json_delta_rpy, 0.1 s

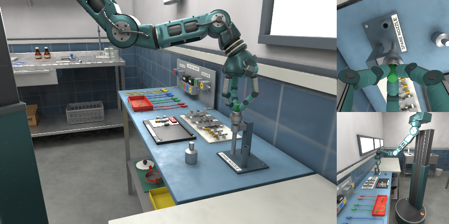R 382 -464 183, 3 0 -100, -14 99 -1, 11, tips 0 -14 152, 11 6 152, -12 7 152. Base. Camera -304 -742 406, 74 59 -32, 62 -79 0

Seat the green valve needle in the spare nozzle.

{"arm": {"position": {"x": -0.8, "y": 0.3, "z": 1.4}, "grip": 0.08, "index": {"index_x": 0.5, "index_y": 1.3, "index_z": 0.2}, "middle": {"middle_x": -0.5, "middle_y": 1.3, "middle_z": 0.2}}}
